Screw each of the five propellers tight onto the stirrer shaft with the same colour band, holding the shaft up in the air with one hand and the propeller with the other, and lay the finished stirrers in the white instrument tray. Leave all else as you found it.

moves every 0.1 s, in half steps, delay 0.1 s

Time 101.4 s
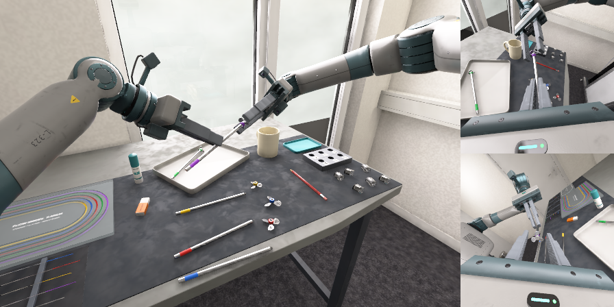C528 R505552388437521425456569557048e609509386 L491556372569558543567470433007e419546268

R500498496597468613500
R501498497597468613500
R501498497598468615500
R501498497598466615500
R501498497600466614500e498538496
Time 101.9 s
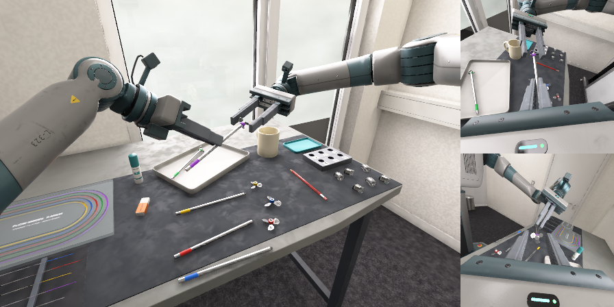C528 R505552388437522425422475558048e612516385 L491556372569558543567470433007e419546267

R499498498600468614500
R499498498598468615500
R498498496598468615500
R500498496598466615500e494538494
R500498496600466614500
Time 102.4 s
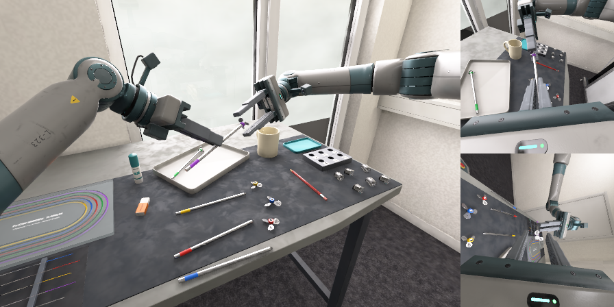C528 R505552388437522426466406500048e613524384 L491556372569558543567470433007e419546268

R500496496599466612500
R498496496597466613500
R499498498597466613500
R499498498598468615500
R501498497598468615500e489538492
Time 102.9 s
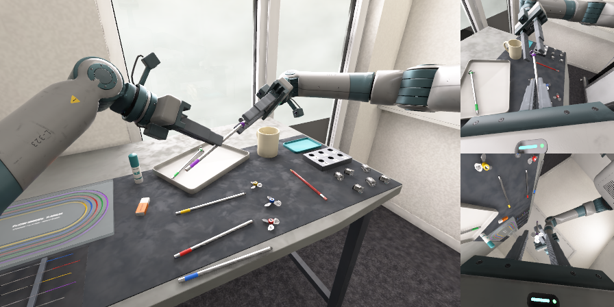C528 R505552388437522426543431442048e613531383 L492556372569558543567470433007e419546268

R500496496598466615500
R500496496600466614500
R498498496600466614500
R500498496600466614500
R501498497598466615500
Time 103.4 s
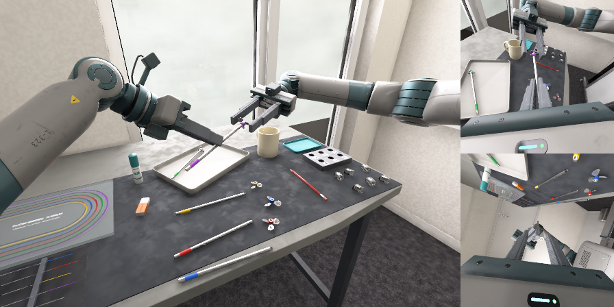C528 R505551388436522426577525441048e612539381 L492556372569558543567470433007e419546268

R501498497598466615500e476532490
R501498497592468609500
R500498496569478579500
R500498496541486546500
hold
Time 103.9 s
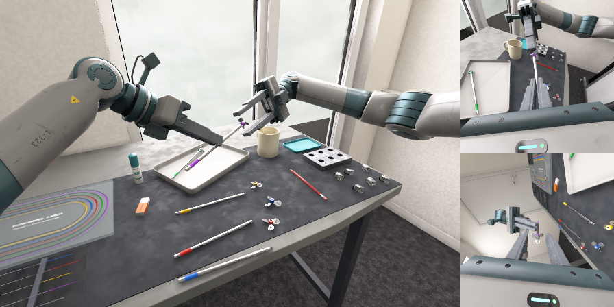C528 R505552388436521426536593494048e609546379 L491556372569558543567470433007e419546268

R500496496506498506500
hold
R501496497
R501498497500500500477
hold
